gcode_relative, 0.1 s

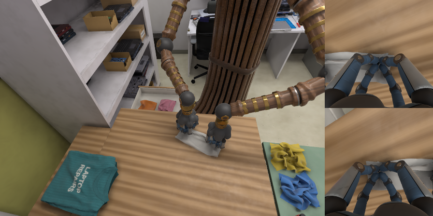R 563 134 801, 0 0 -100, 52 85 0, 6, tips 0 -12 175, 17 -1 174, 0 14 171, -14 3 175. L 510 319 800, 0 0 -100, -87 49 0, 8, tips 0 14 176, 15 0 174, 1 -14 172, -15 -1 175. Base. Camera 1010 542 1699, -38 -55 -74, -74 66 -11

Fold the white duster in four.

T1 G91 G1 X0.0 Y-1.4 Z-0.6 A0.0 B0.0 C0.0 S59.7
T1 M100 (thumb) 0.0 -5.2 -1.2
T1 M100 (index) 4.1 0.1 0.2
T1 M100 (middle) -0.4 4.7 0.7
T1 M100 (ring) -3.6 -1.4 -0.4
T2 G91 G1 X-0.6 Y1.0 Z-0.5 A0.0 B0.0 C0.0 S59.1
T2 M100 (thumb) 0.0 8.0 0.3
T2 M100 (index) 4.7 -0.8 0.2
T2 M100 (middle) 0.3 -4.2 0.9
T2 M100 (ring) -3.8 -0.7 0.1
